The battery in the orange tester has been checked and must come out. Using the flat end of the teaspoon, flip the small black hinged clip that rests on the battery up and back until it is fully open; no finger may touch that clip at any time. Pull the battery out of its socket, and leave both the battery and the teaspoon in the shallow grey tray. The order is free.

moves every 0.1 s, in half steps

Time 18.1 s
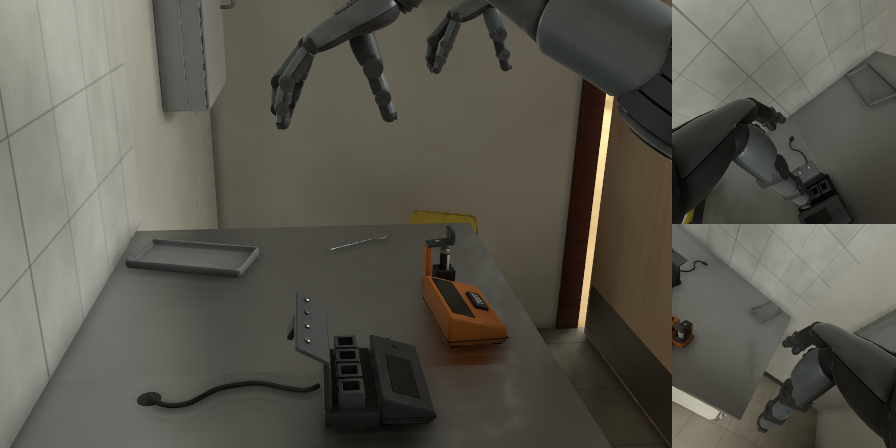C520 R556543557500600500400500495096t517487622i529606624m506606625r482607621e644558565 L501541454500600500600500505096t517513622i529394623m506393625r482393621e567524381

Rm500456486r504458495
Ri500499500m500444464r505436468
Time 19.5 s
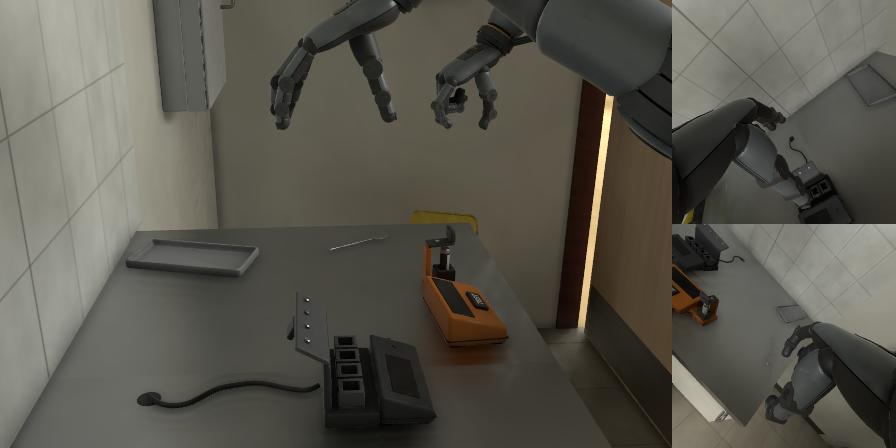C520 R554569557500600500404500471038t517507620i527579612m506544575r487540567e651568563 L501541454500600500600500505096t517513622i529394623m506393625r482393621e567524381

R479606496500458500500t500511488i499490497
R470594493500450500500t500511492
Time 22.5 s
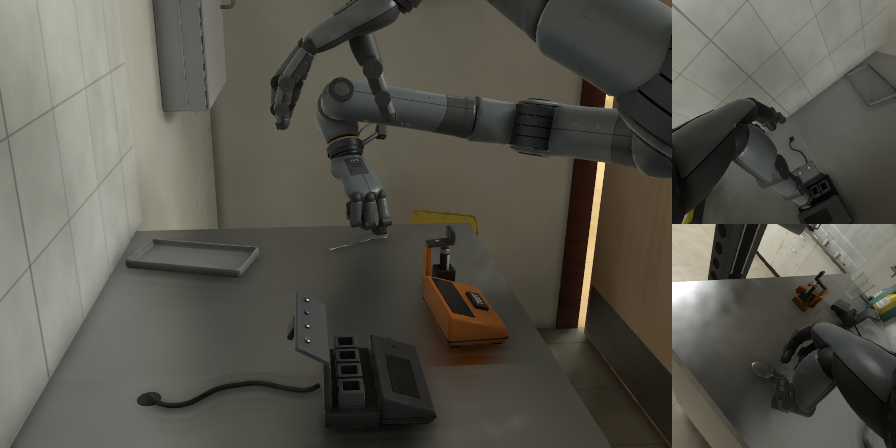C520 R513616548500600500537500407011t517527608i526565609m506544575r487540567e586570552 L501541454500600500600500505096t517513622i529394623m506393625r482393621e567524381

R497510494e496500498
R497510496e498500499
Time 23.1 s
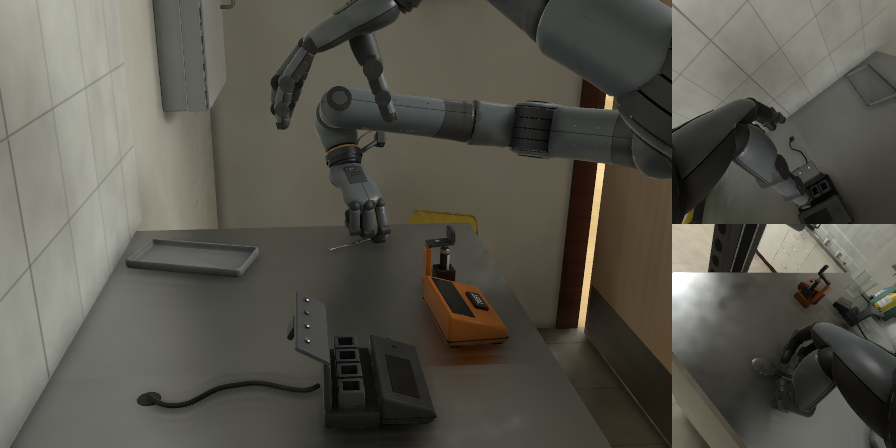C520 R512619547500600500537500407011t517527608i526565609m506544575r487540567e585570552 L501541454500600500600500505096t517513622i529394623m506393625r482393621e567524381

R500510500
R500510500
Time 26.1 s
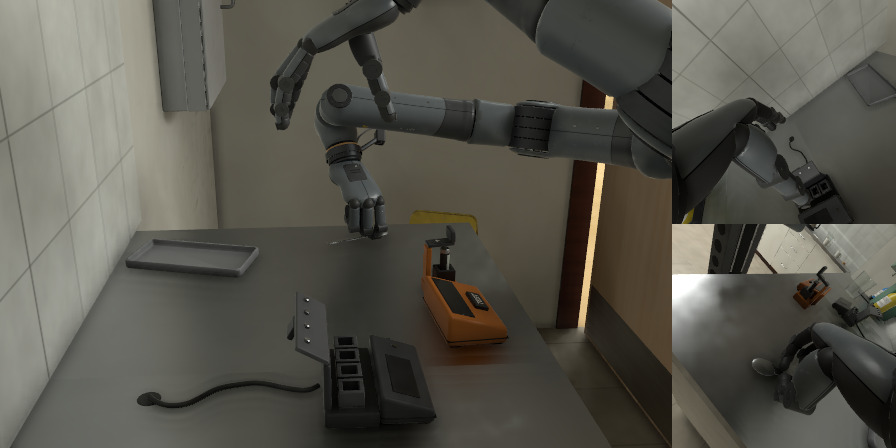C520 R512617546500600500537500407000t518535608i524553609m506544570r487541562e586570552 L501542454500600500600500505096t517513622i529394623m506393625r482393621e567524381

R531460480t501506497i500494497m500500498r500500498
R548474469500496500500
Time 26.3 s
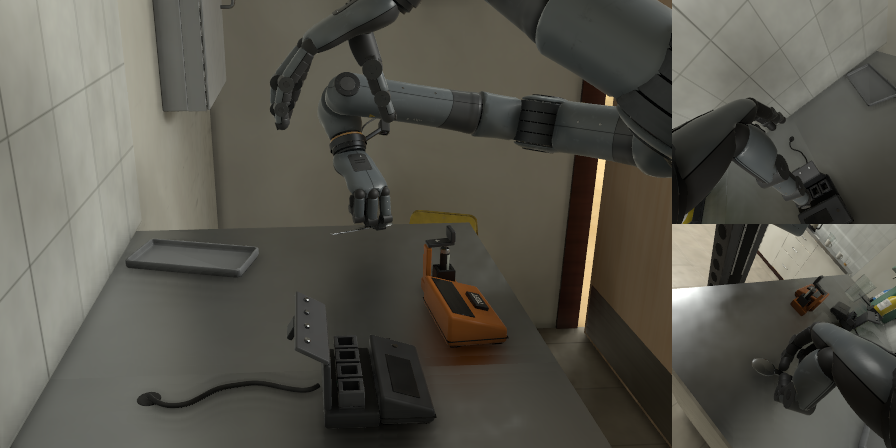C520 R514613545499600501538501408000t517535608i524553609m506544569r487541561e589568555 L501541454500600500600500505096t517513622i529394623m506393625r482393621e567524381

R551488466t501508497i499492496m500500497r500501498
R539494473498498499500
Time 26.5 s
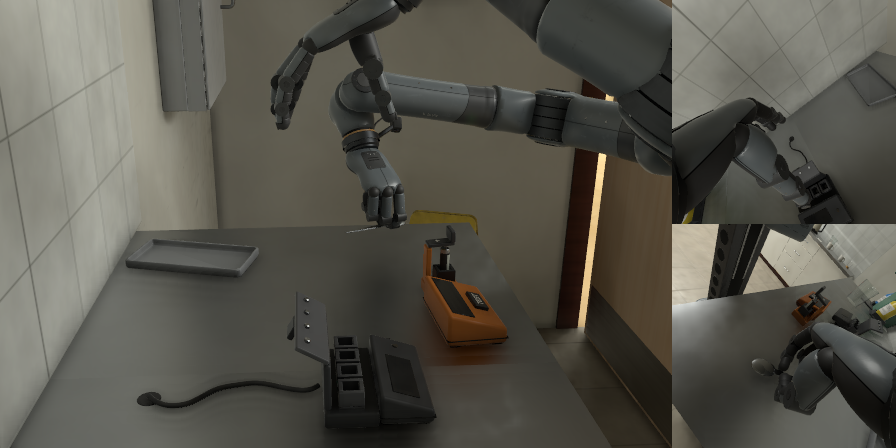C520 R520611542499600501539501408000t517535608i524553609m506544568r487541560e595566558 L501541454500600500600500505096t517513622i529394623m506393625r482393621e567524381

R522498484t501509496i499491495m500500497r500501498
hold
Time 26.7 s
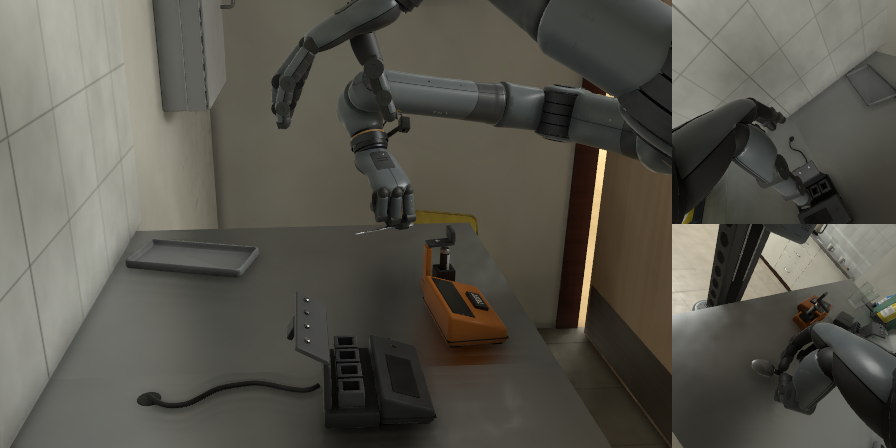C520 R524610539499600501540501408000t517535608i524552610m506544566r487542559e598565559 L501541454500600500600500505096t517513622i529394623m506393625r482393621e567524381

R501500498
hold
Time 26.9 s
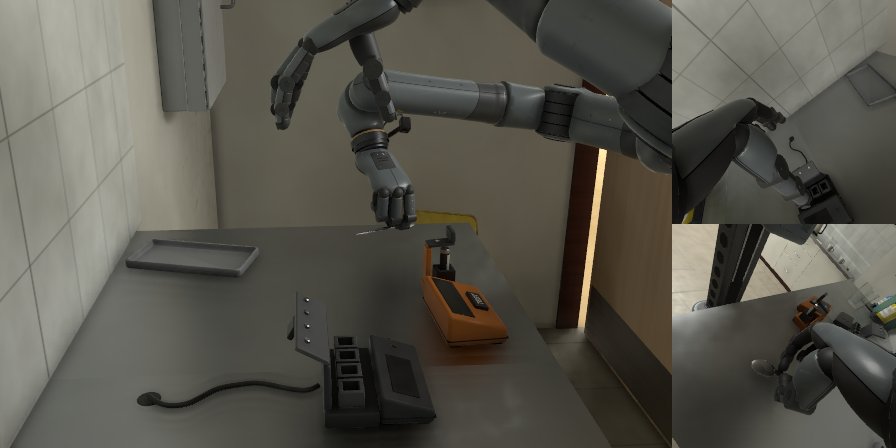C520 R524610539500600500540500408000t517535608i524552610m506544564r486543558e598565559 L501541454500600500600500505096t517513622i529394623m506393625r482393621e567524381

Rt502510495i499491493m500501499r500500499
R513498493
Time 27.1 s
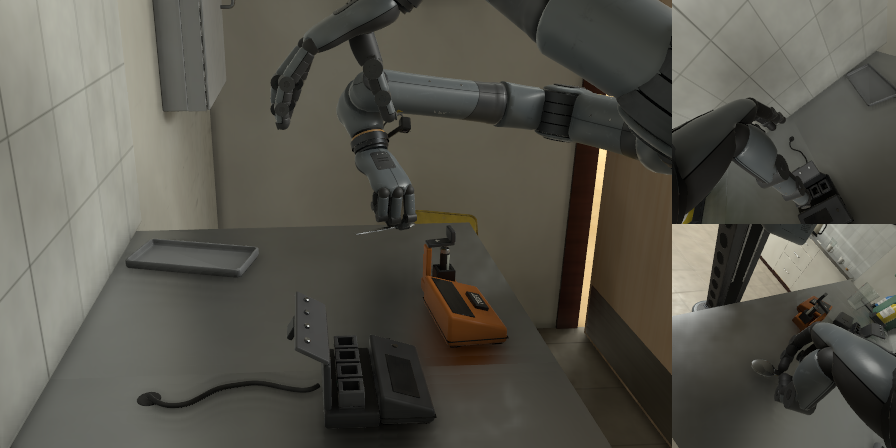C520 R524610539500600500540500408000t517535608i524552610m506544564r486543557e598565559 L501541454500600500600500505096t517513622i529394623m506393625r482393621e567524381

R531496480500498500500
R555492463500496500500
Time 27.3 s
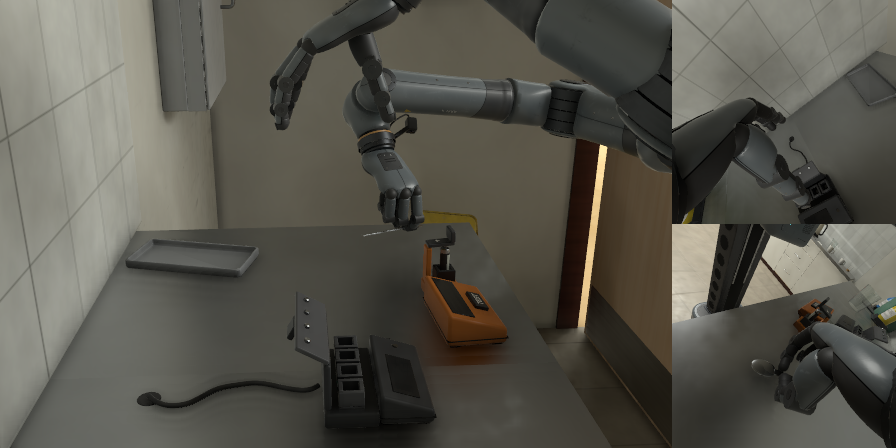C520 R528610536500600500541500409000t517535608i524552610m506545564r486543557e601563560 L501542454500600500600500505096t517513622i529394623m506393625r482393621e567524381

R576488449500494500500
R589486441e569418511
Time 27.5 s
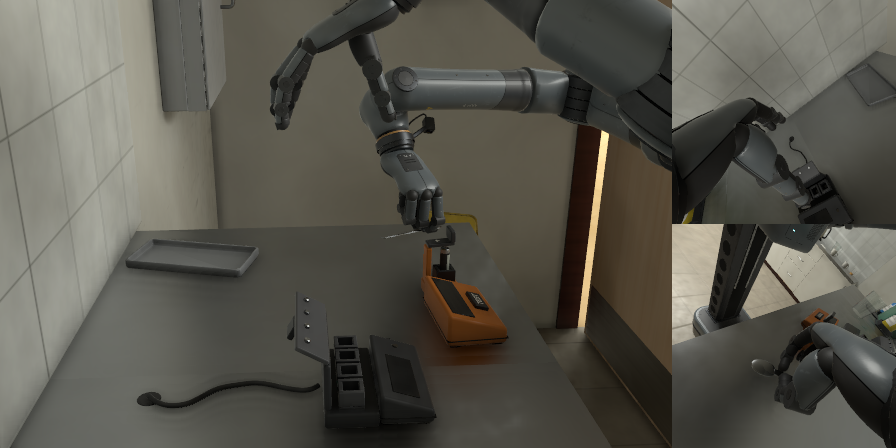C520 R534609532499600501542501409000t517535608i524552610m506545564r486543557e608558562 L501542454500600500600500505096t517513622i529394623m506393625r482393621e567524381

R594484436498496499500e569396497
R594486436499494497500
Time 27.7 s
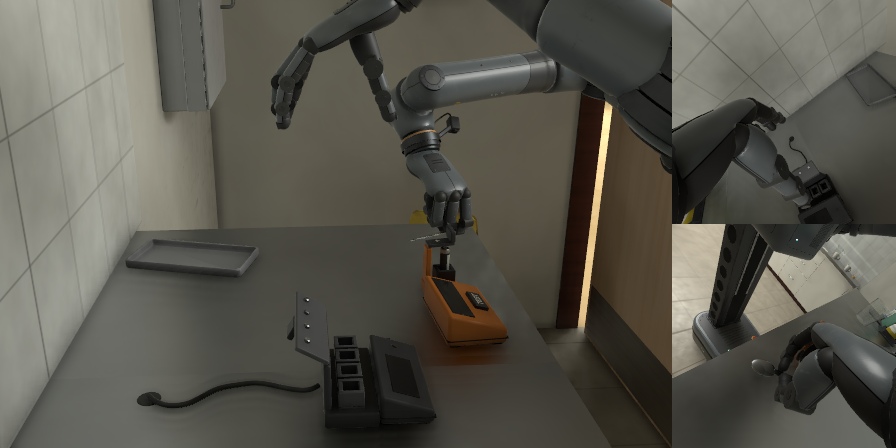C520 R547607523500600501544501410000t517535608i524552609m506545564r486543557e615547562 L501541454500600500600500505096t517513622i529394623m506393625r482393621e567524381

R590486439499494497500
R577488447498496499500
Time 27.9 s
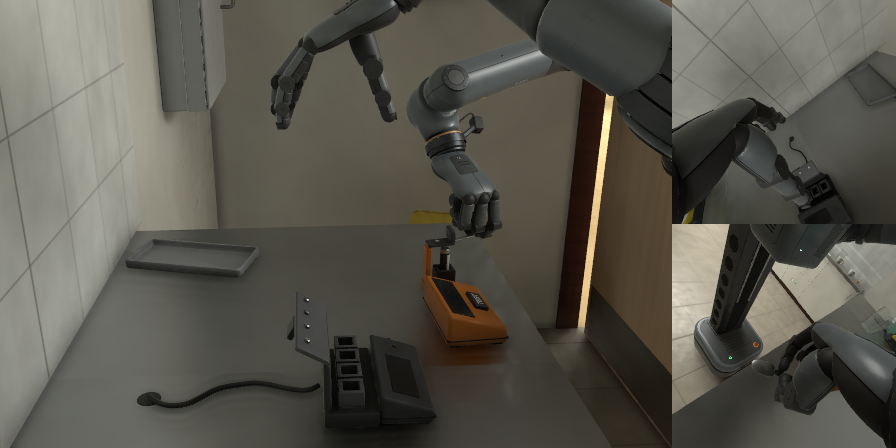C520 R554606518500600501545501411000t517535608i524552609m506545564r486543557e621534559 L501541454500600500600500505096t517513622i529394623m506393625r482393621e567524381

R556490461
R532494478498498499500
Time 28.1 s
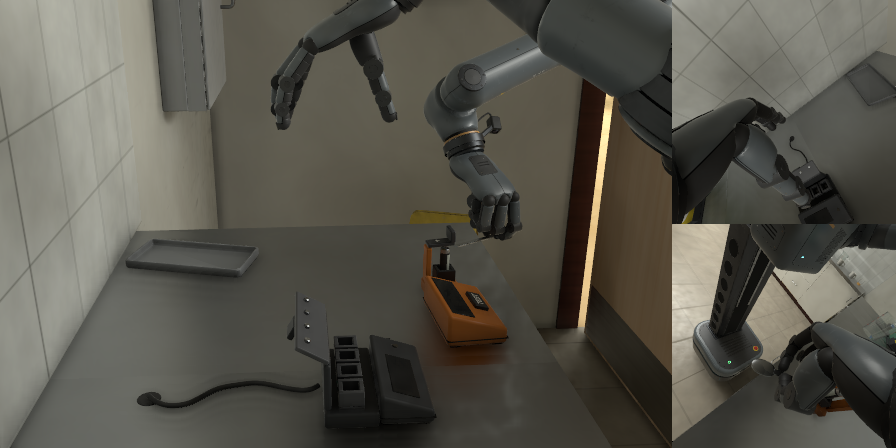C520 R562605513500600501546501411000t517535608i524552609m506545564r486543557e624525554 L501541453500600500600500505096t517513622i529394623m506393625r482393621e567524381

R513498493
hold
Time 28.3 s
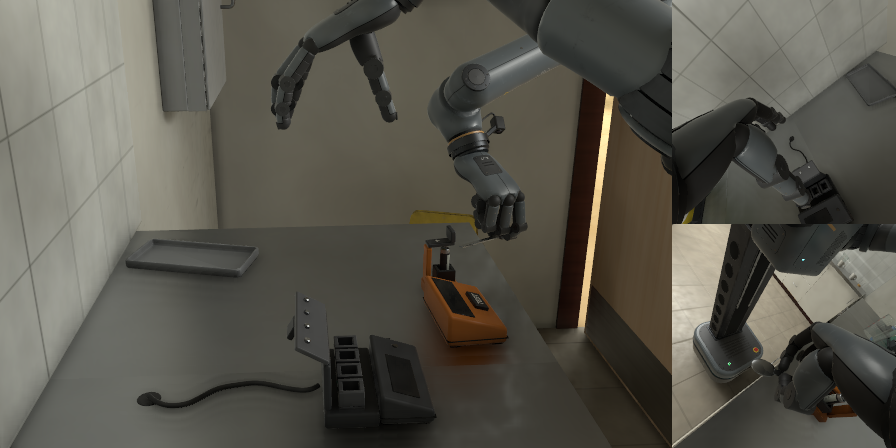C520 R562605513500600501547500412000t517535608i524552609m506545564r486543557e625524554 L501541454500600500600500505096t517513622i529394623m506393625r482393621e567524381

R500500500498500499500
hold
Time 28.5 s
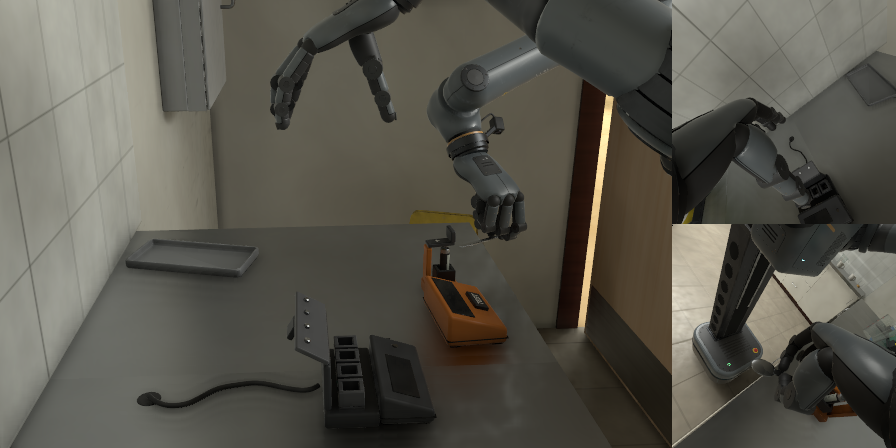C520 R562605513501600500547500412000t517535608i524552609m506545564r486543557e625524554 L501541454500600500600500505096t517513622i529394623m506393625r482393621e567524381

R494500495
R481500488
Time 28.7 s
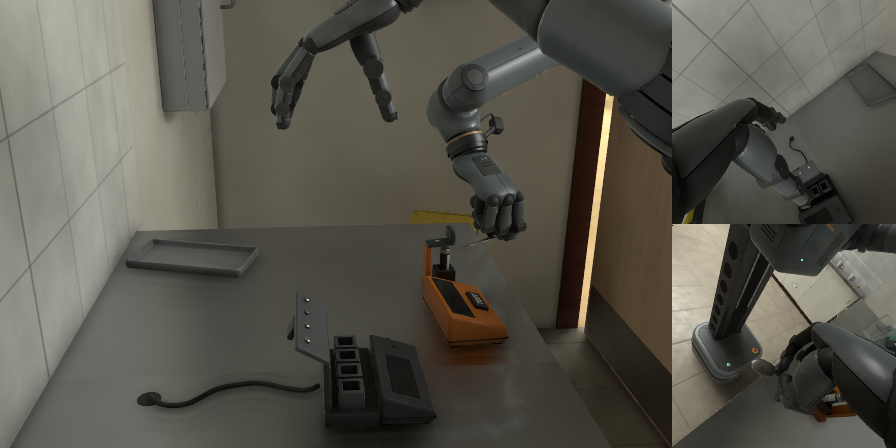C520 R561605512501600500547500412000t517535608i524552609m506545564r486543557e625525554 L501541453500600500600500505096t517513622i529394623m506393625r482393621e567524381

R474502484
R474500484499500502500
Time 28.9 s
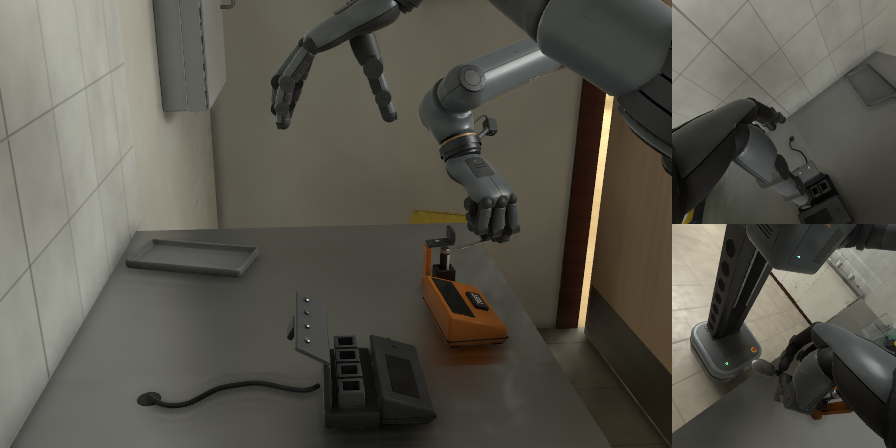C520 R558605510501600500547499412000t517535608i524552609m506545564r486543557e622530557 L501541454500600500600500505096t517513622i529394623m506393625r482393621e567524381

R481494488
R492486494
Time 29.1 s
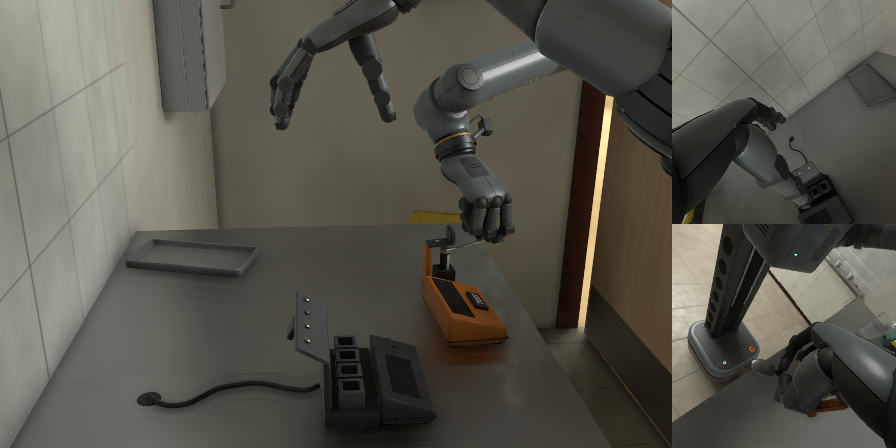C520 R557604509500600500547500412000t517535608i524552609m506545564r486543557e621533558 L501542454500600500600500505096t517513622i529394623m506393625r482393621e567524381

R499480497
R503480499
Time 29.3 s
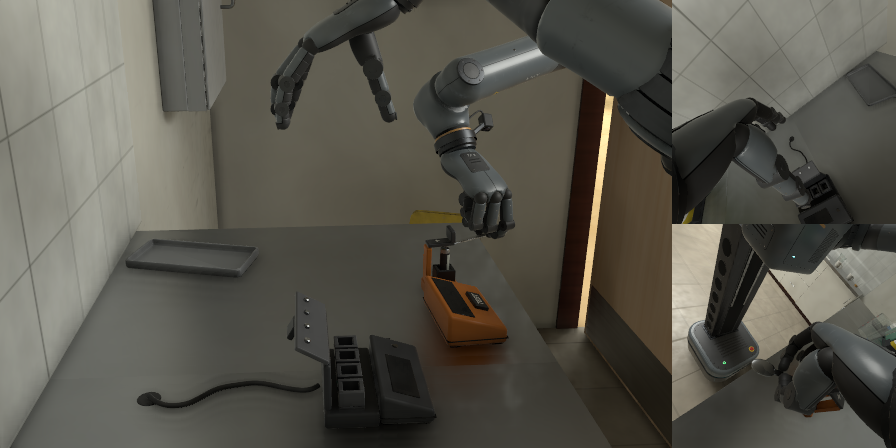C520 R557602509500600500547500412000t517535608i524552609m506545564r486543557e621533558 L501541454500600500600500505096t517513622i529394623m506393625r482393621e567524381

R502480501
R500480500
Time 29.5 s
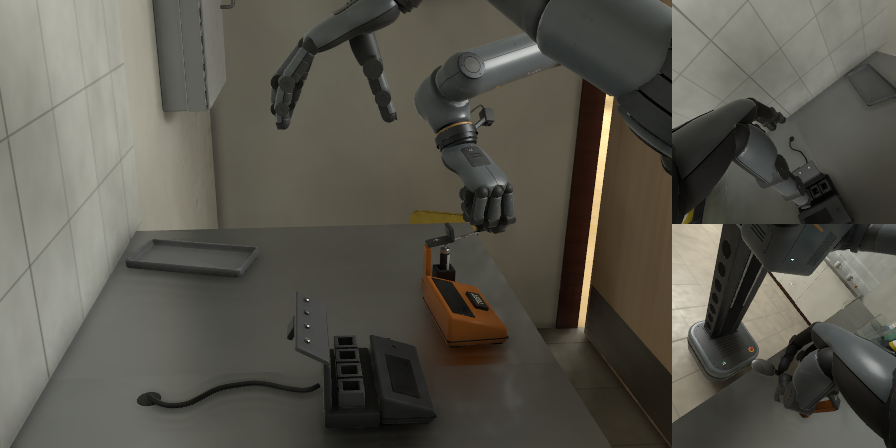C520 R557600509500600500547500412000t517535608i524552609m506545564r486543557e622531558 L501541454500600500600500505096t517513622i529394623m506393625r482393621e567524381

R496478498
R494478499
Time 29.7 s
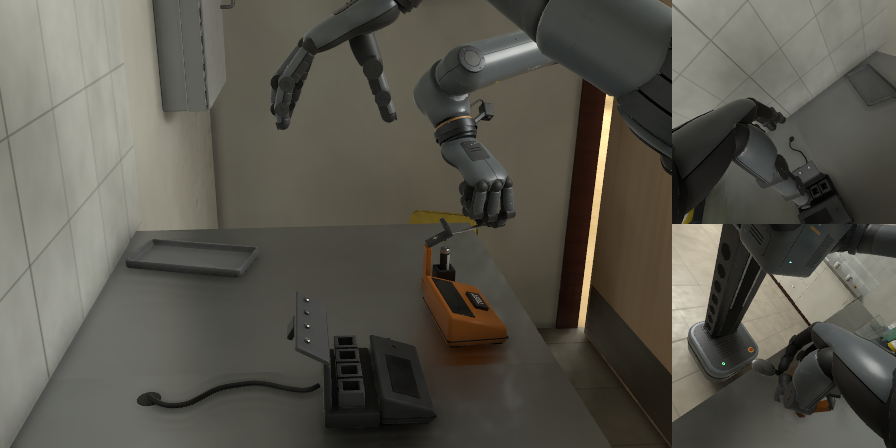C520 R556597509500600500547500412000t517535608i524552609m506545564r486543557e622531557 L501541454500600500600500505096t517513622i529394623m506393625r482393621e567524381

R486478497
R479478496
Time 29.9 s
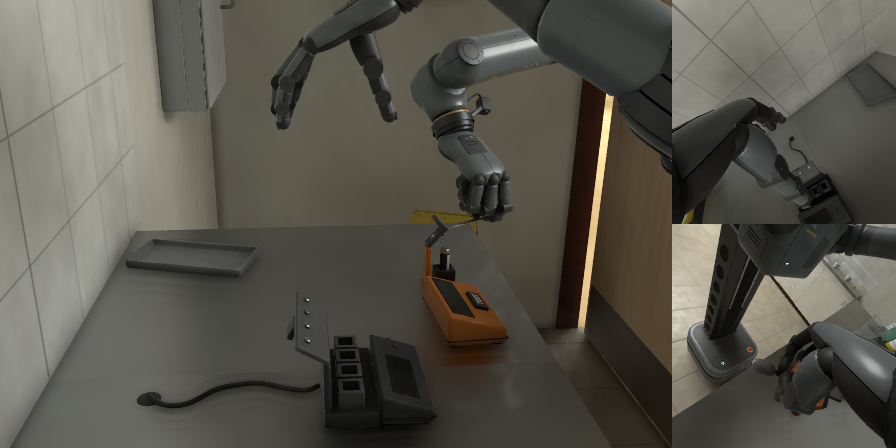C520 R555595509500600500547500412000t517535608i524552609m506545564r486543557e621533558 L501541454500600500600500505096t517513622i529394623m506393625r482393621e567524381

R471482496
R463488494
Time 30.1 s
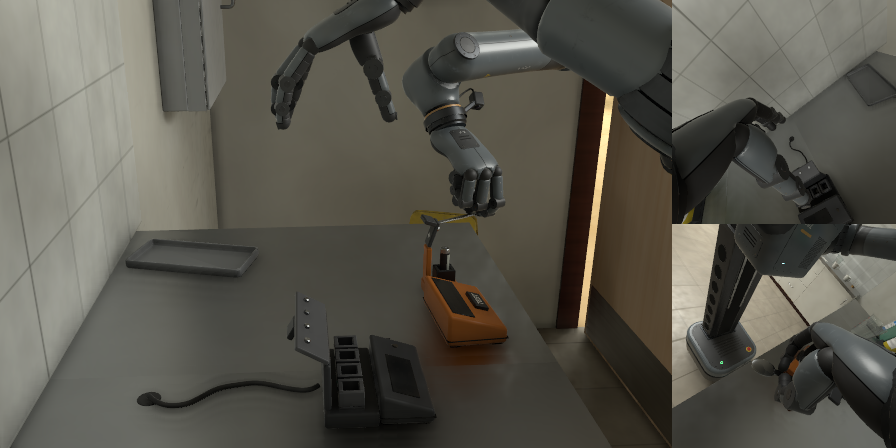C520 R552594509500600500547500412000t517535608i524552609m506545564r486543557e618539560 L501541454500600500600500505096t517513622i529394623m506393625r482393621e567524381

R461496493e457572514
R464506495
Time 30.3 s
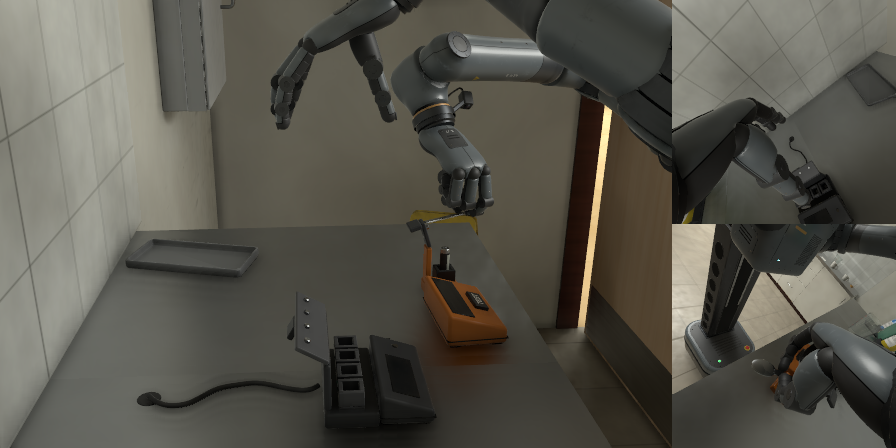C520 R547593508500600499547499412000t517535608i524552609m506545564r486543557e614547562 L501542454500600500600500505096t517513622i529394623m506393625r482393621e567524381

R476506494
hold
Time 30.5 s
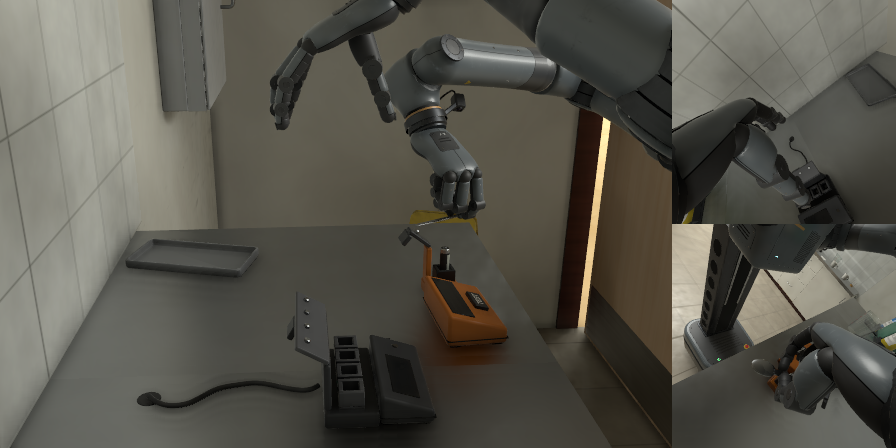C520 R545594507500600499547499412000t517535608i524552609m506545564r486543557e610551562 L501542454500600500600500505096t517513622i529394623m506393625r482393621e567524381

R500500500
R502500501
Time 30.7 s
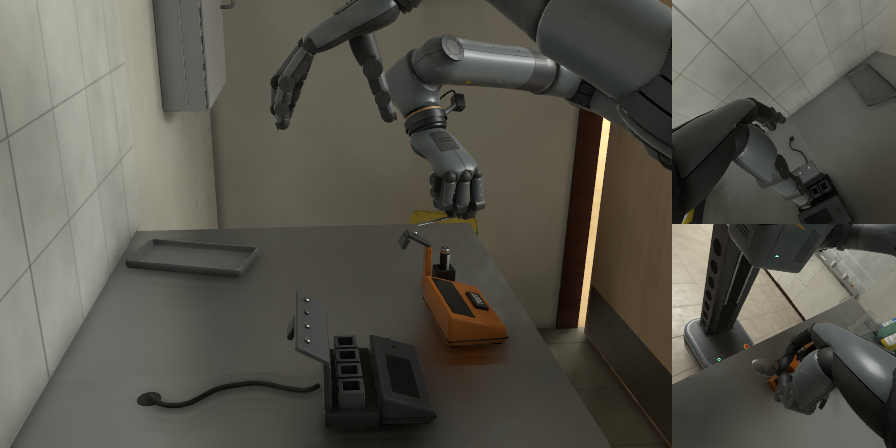C520 R545594507500600500547500412000t517535608i524552609m506545564r486543557e610552562 L501541454500600500600500505096t517513622i529394623m506393625r482393621e567524381

hold
R500486500500502500500
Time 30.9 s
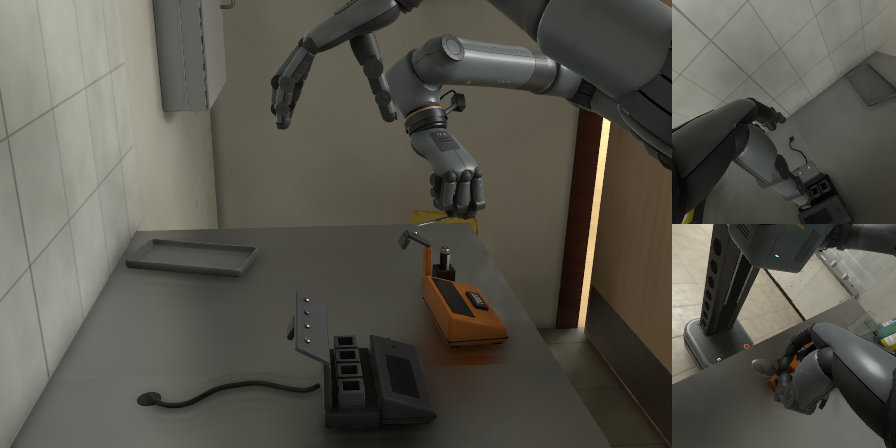C520 R545594507500600500547500412000t517535608i524552609m506545564r486543557e610552562 L501541454500600500600500505096t517513622i529394623m506393625r482393621e567524381

R500464500499506502500
R478460504499516506500
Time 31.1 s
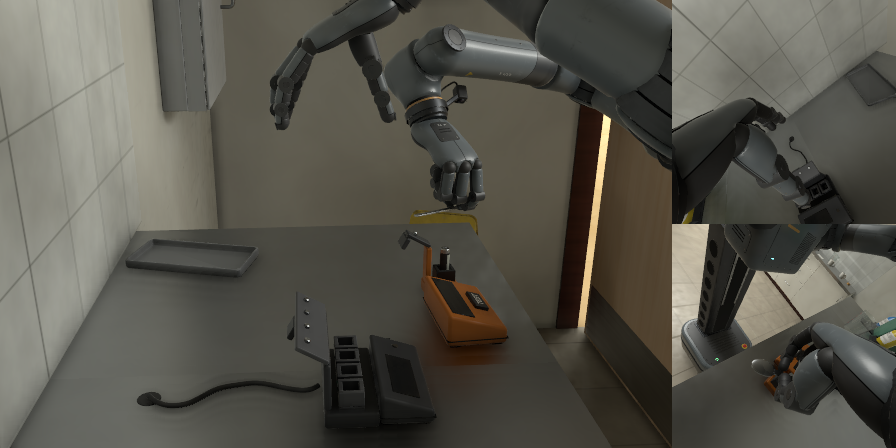C520 R545590507500600499545500411000t517535608i524552609m506545564r486543557e611550562 L501542454500600500600500505096t517513622i529394623m506393625r482393621e567524381

R444478509502530510500
R414500514501538512500
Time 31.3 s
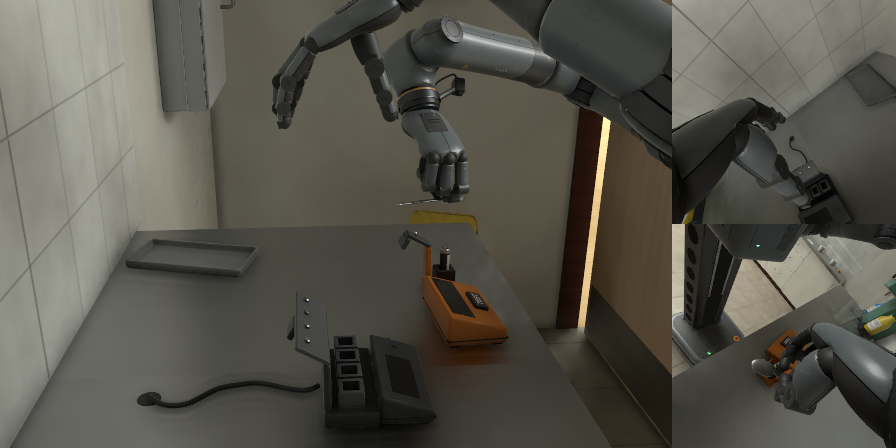C520 R537588509495600500532502405000t517535608i524552609m506545564r486543557e609551562 L501541454500600500600501505096t517513622i529394623m506393625r482393621e567524381

R400516515500540513500
R394524517500540513500
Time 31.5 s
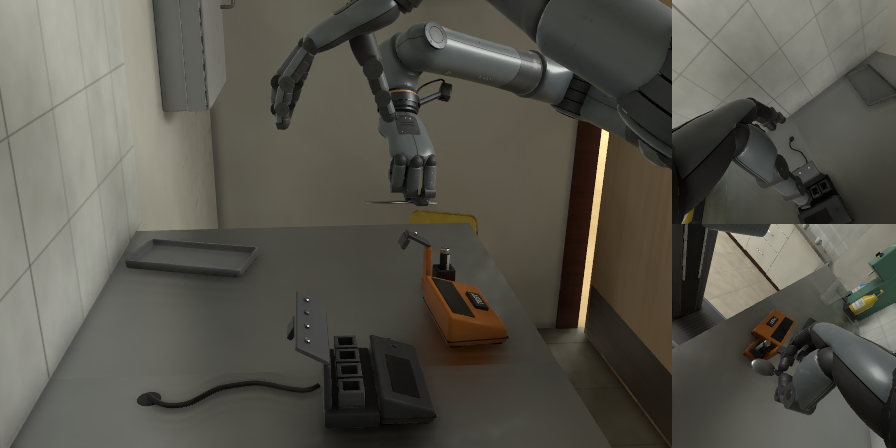C520 R528589510492600501521502402000t517535608i524552609m506545564r486543557e605555561 L501541454500600500600500505096t517513622i529394623m506393625r482393621e567524381

R394524517499540515500
R395524515501542516500e462526487
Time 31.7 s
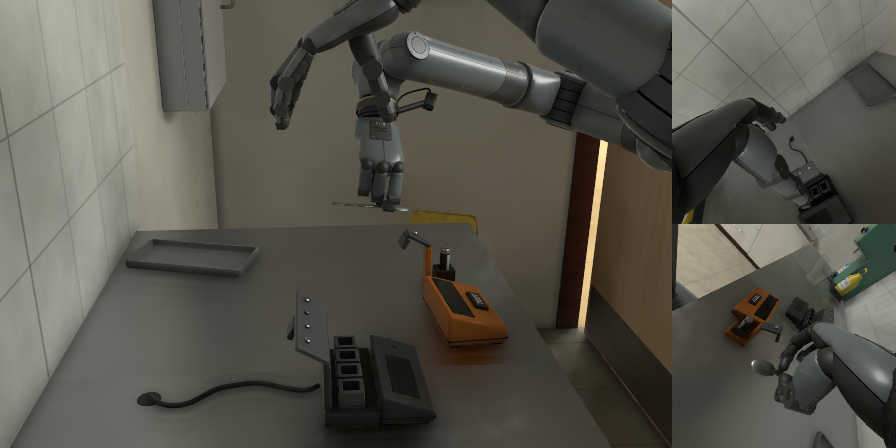C520 R514592513486599502502503400000t517535608i524552609m506545564r486543557e600560560 L501541454500600500600500505096t517513622i529394623m506393625r482393621e567524381

R393524515501542516500e463524485
R392524516502540514500e458522481
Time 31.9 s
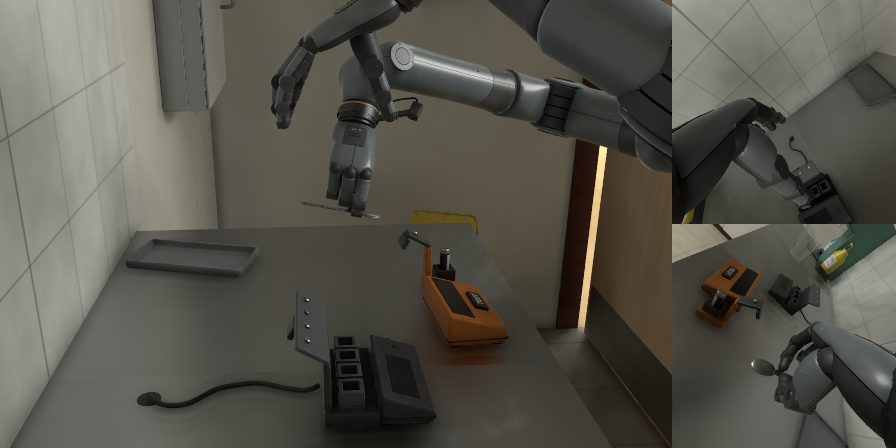C520 R503595514482598505487503401000t517535608i524552609m506545564r486543557e596562558 L501541454500600500600500505096t517513622i529394623m506393625r482393621e567524381

R392526516502540514500
R392524516501540516500
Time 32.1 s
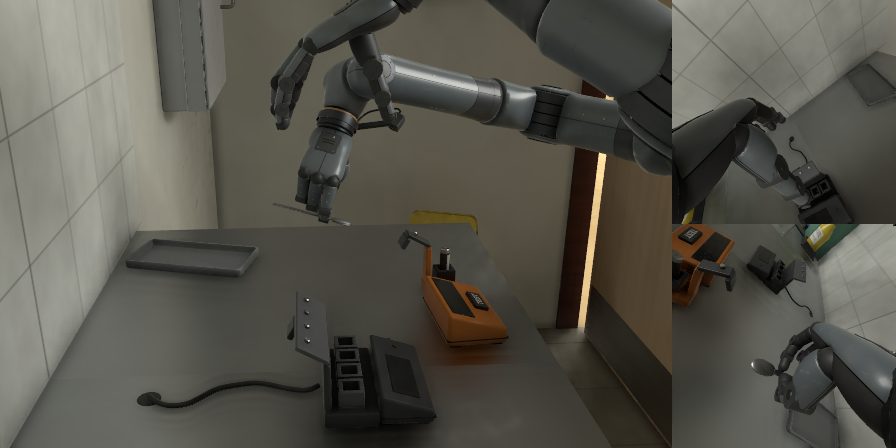C520 R494597516480598507476502403000t517535608i524552609m506545564r486543557e591565556 L501542454500600500600500505096t517513622i529394623m506393625r482393621e567524381

R393524515501540516500
R393524515501540516500
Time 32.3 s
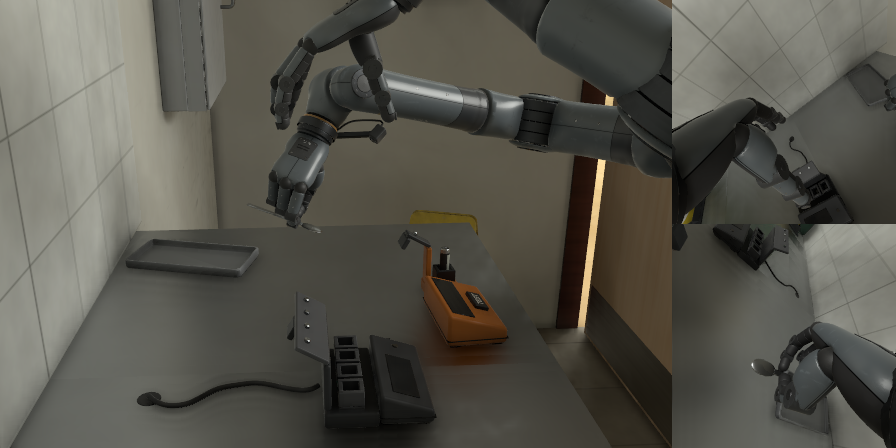C520 R482599518477597510462501408000t517535608i524552609m506545564r486543557e586568552 L501541454500600500600500505096t517513622i529394623m506393625r482393621e567524381

R393524515501540516500
R393524515501540516500
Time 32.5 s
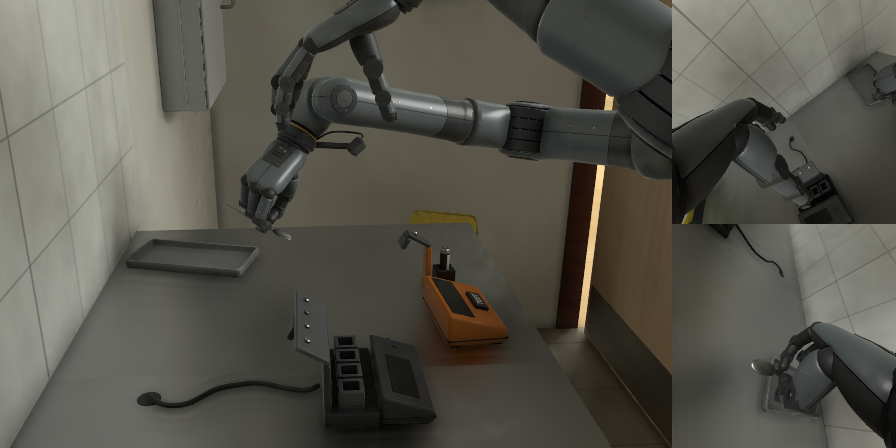C520 R471602520474596514449498414000t517535608i524552609m506545564r486543557e580570548 L501541454500600500600500505096t517513622i529394623m506393625r482393621e567524381

R395524515502540514500
R412520513502534513500
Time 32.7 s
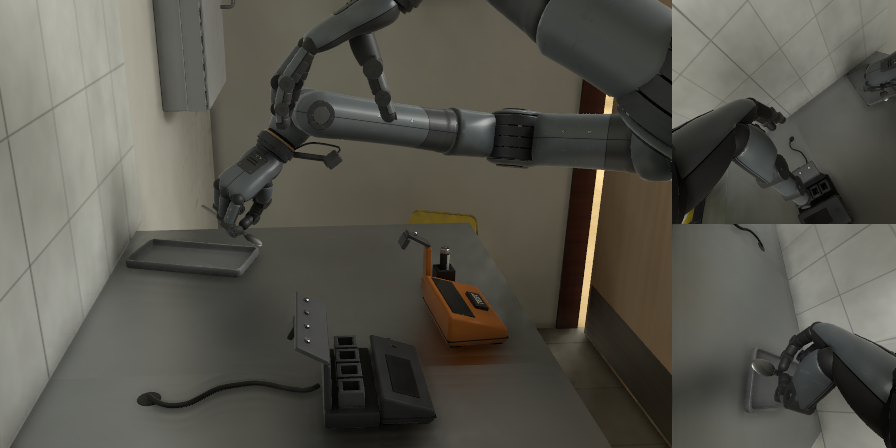C520 R459605521472594518437496423000t517535608i524552609m506545564r486543557e574572542 L501541454500600500600500505096t517513622i529394623m506393625r482393621e567524381

R437514508502524513500
R463508506503514508500
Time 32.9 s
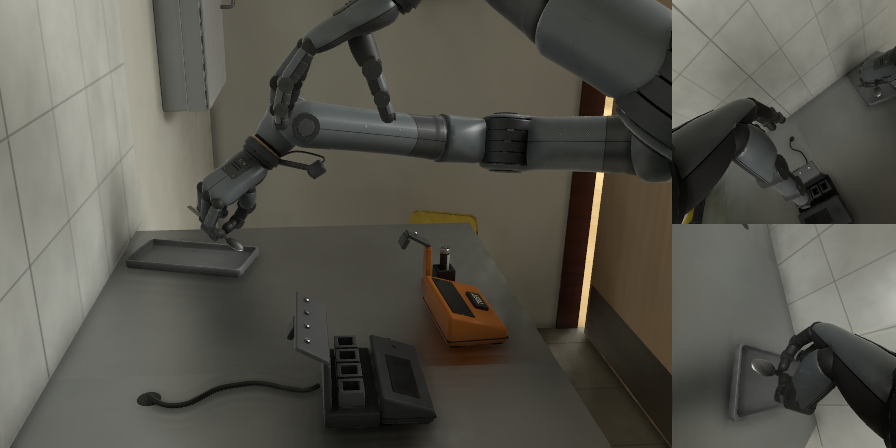C520 R451607522471593521429494430000t517535608i524552609m506545564r486543557e570572537 L501542453500600500600500505096t517513622i529394623m506393625r482393621e567524381

R485502503
R497498501501502503500
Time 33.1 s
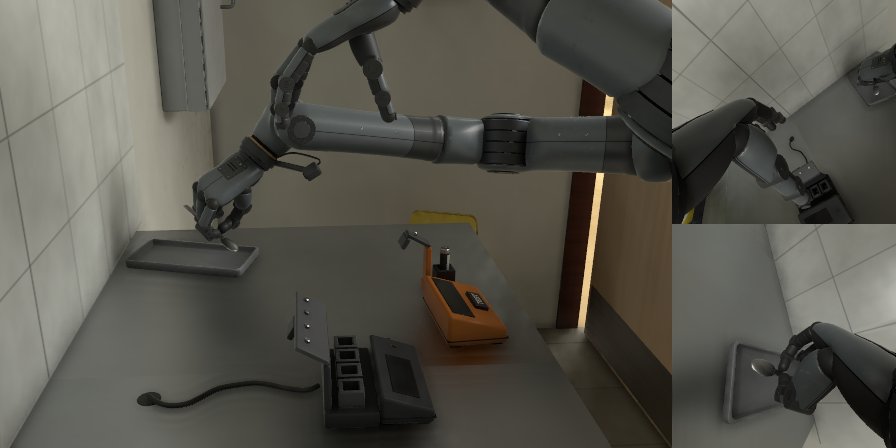C520 R450607523470593522428494431000t517535608i524552609m506545564r486543557e568572535 L501541454500600500600500505096t517513622i529394623m506393625r482393621e567524381

hold
hold
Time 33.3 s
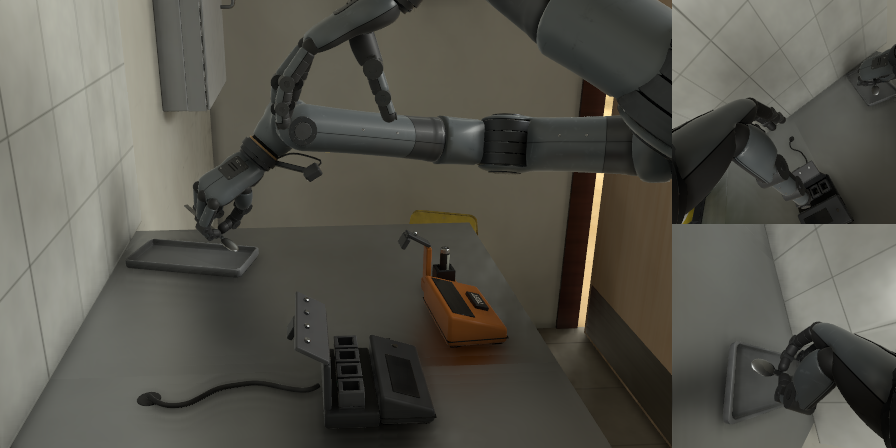C520 R450607523470593522428493431000t517535608i524552609m506545564r486543557e569573536 L501541454500600500600500505096t517513622i529394623m506393625r482393621e567524381

R498504499
R496518498t503508496i499492495
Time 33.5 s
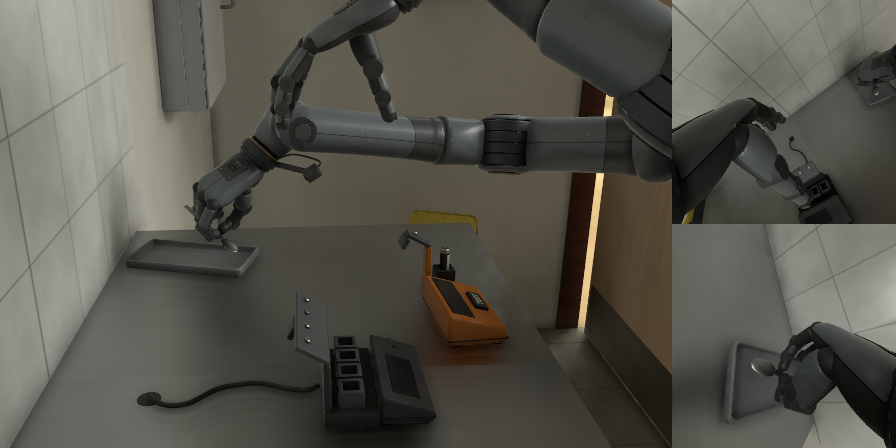C520 R450607523470593522428493431000t517535608i524552609m506545564r486543557e569573535 L501541454500600500600500505096t517513622i529394623m506393625r482393621e567524381

R494532495
R493534496t503507497i500493496
